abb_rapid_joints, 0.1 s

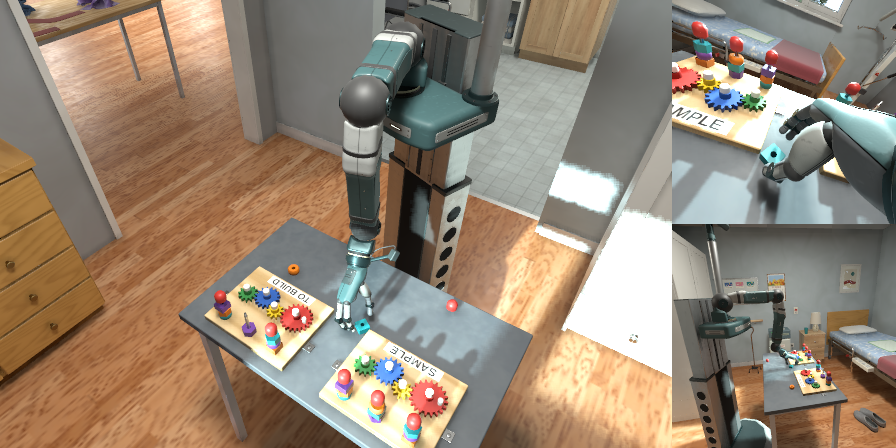R joints -37 80 111 -54 35, 401 298 41, -7 38 -92, 98 17 0, 53, tips 15 13 125, 21 82 126, 4 81 125. Torso joints 858. Base. Camera 852 863 1020, -42 -61 -67, -82 57 -2
MoveAbsJ [-37.1,80.2,111.1,-53.7,34.8], vmax, fine, tool0;
g_MoveTo 53.3;
Set_thumb [14.8,13.1,124.7];
Set_index [20.9,81.7,125.6];
Set_middle [3.9,81.1,125.5];
Set_torso [858.5];
Set_base [0.0,0.0,0.0];

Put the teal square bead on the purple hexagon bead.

MoveAbsJ [-37.5,82.7,108.2,-53.4,34.7], vmax, fine, tool0;
g_MoveTo 46.3;
Set_thumb [14.8,17.1,124.7];
Set_index [20.9,76.7,125.6];
Set_middle [3.9,76.1,125.5];
